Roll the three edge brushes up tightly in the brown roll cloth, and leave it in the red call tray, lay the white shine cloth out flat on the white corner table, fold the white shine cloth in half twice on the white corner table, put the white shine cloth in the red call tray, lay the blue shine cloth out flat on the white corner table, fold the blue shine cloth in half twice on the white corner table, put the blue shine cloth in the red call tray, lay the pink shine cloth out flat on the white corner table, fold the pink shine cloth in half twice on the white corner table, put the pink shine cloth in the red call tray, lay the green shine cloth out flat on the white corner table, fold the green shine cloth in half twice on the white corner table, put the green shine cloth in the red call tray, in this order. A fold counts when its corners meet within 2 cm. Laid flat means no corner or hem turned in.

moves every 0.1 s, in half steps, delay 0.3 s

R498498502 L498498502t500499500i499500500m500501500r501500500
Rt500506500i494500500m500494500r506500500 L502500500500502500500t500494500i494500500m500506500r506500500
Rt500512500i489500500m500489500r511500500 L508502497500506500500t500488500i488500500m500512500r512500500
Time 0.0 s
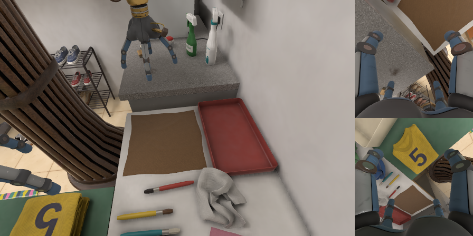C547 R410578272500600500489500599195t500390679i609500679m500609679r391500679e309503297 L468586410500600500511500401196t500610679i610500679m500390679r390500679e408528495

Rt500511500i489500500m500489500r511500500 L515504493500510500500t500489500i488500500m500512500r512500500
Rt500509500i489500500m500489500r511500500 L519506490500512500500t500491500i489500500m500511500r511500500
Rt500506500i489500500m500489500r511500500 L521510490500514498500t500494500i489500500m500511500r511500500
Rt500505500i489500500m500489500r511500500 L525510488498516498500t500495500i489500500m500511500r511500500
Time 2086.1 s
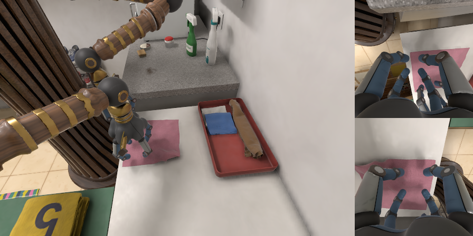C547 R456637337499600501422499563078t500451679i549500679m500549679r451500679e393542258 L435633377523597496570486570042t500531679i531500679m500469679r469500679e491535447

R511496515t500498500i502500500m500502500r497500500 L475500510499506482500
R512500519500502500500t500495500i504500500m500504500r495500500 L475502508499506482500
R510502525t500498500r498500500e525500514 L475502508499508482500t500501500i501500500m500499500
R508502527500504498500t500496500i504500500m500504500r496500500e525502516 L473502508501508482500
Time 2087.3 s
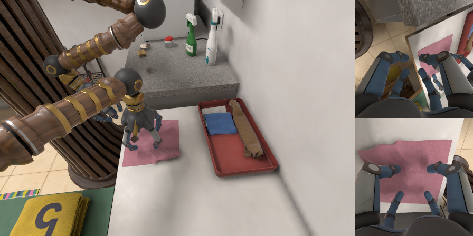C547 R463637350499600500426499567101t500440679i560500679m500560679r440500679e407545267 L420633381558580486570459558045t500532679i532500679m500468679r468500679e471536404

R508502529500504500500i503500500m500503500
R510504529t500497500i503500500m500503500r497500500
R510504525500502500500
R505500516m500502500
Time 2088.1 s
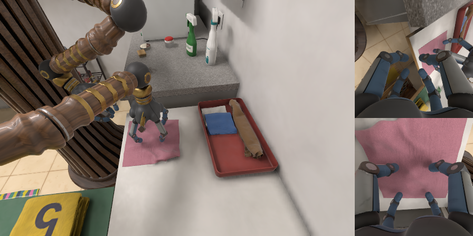C547 R468639359499600500428499570111t500434679i565500679m500565679r435500679e414548273 L416633382565575484569453555045t500532679i532500679m500468679r467500679e462533393

hold
R498500502
L500500502
R500500502
L498500502
hold
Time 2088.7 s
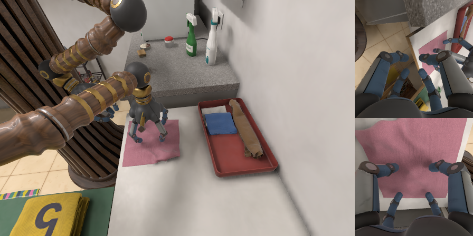C547 R467639359499600500428499570112t500434679i565500679m500566679r435500679e413548273 L416633382565575484569453555045t500532679i532500679m500468679r467500679e462533393

hold
R498502504
R499506508
R499508512
R499508514500502498500
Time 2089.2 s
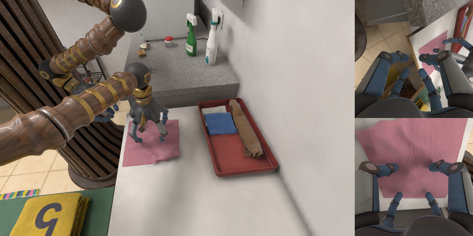C547 R468639359499600500428499570112t500434679i565500679m500566679r435500679e414548274 L416633382565575484569453555045t500532679i532500679m500468679r467500679e462533393

R499510512
R499510510
R500508506
R500506504
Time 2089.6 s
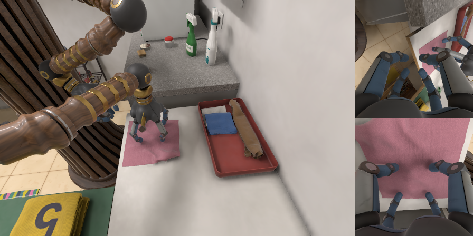C547 R468641361500600500429500570112t500434679i565500679m500566679r435500679e414550275 L416633382565575484569453555045t500532679i532500679m500468679r467500679e462533393

R498504502
Rm499500500
R500504500498502500500r499500500
R502504500498506500500i501501500
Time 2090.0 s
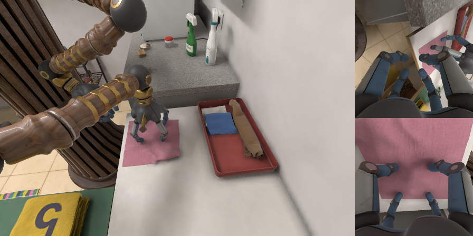C547 R468643362500600501429500570112t500434679i565500679m501566679r435500679e415551275 L416633382565575484569453555045t500532679i532500679m500468679r467500679e462533393

R506504498498510500500
R508502497498514500500r498499500
R510502495498520500500
R510502495498524500500
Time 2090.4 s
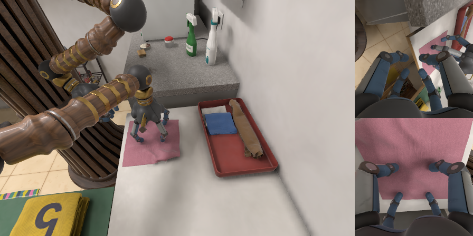C547 R468643362500600500432500573112t500434679i566500679m500566679r435501678e415551276 L416633382565575484569453555045t500532679i532500679m500468679r467500679e462533393

R511502493498528500500r499498501
R513502493498530498500
R513502493498532498500m499499501e500506502
R513504493498534500500
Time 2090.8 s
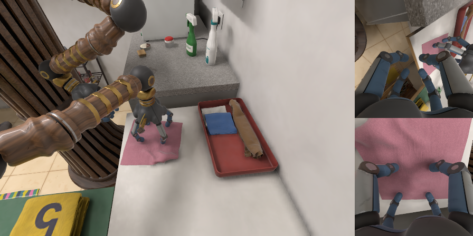C547 R471643360500600500445500584112t500434679i566500679m500566679r434501678e414553276 L416633382565575484569453555045t500532679i532500679m500468679r467500679e462533393

R513504493498534500500
R513504491498534500500r500499500
R511504491498534500500
R509504493498534500500
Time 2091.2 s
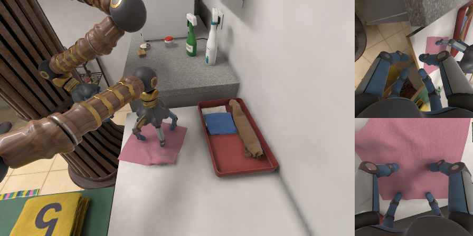C547 R474643359500600501467500595112t500434679i566500679m500566679r434500679e413555276 L416633382565575484569453555045t500532679i532500679m500468679r467500679e462533393

R506504496498532500500m498500500
R504504496498530500500r500499500
R500504496498530500500
R498504498498530500500e500506502
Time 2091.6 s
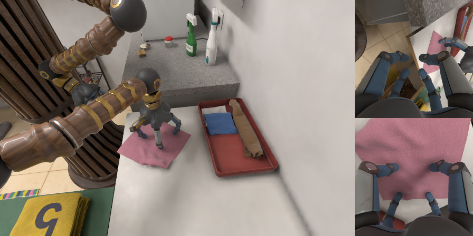C547 R476643357500600501491499600111t500434679i566500679m500565679r434500679e412558276 L416633382565575484569453555045t500532679i532500679m500468679r467500679e462533393

R498502498498530500500
R498502498498530500500r500500501
R496504498498532500500
R494504498498534502500
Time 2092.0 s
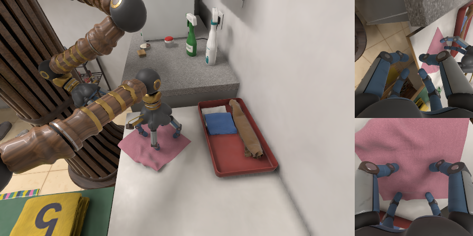C547 R476643356501600500514500599111t500434679i566500679m500565679r434499679e411560276 L416633382565575484569453555045t500532679i532500679m500468679r467500679e462533393

R492504499498534502500i500500501
R494504498500534500500m500501500r500499500
R494504498500534502500
R494504500498532502500i500501500
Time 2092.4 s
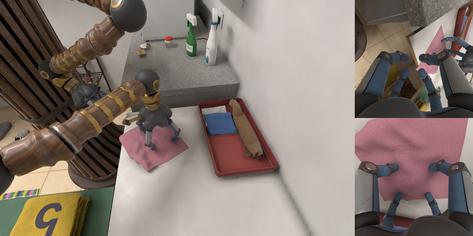C547 R476643356501600500537500593111t500434679i566500679m499565679r434501679e409564276 L416633382565575484569453555045t500532679i532500679m500468679r467500679e462533393

R492504501498530500500m501500500
R492504501500530500500i501502500e492510501
R492504501500528500500
R494504500498524502500
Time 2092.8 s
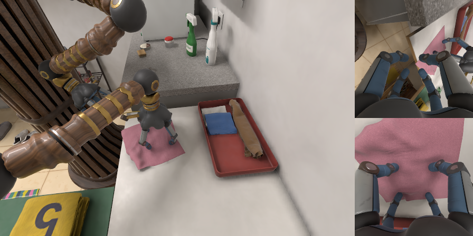C547 R474643355501600500558500581112t500434679i565499679m500566679r434500679e407567276 L416633382565575484569453555045t500532679i532500679m500468679r467500679e462533393

R494504500500522502500r500498500
R494504500500520500500
R496504498500516500500
R498502500500512502500m499500500
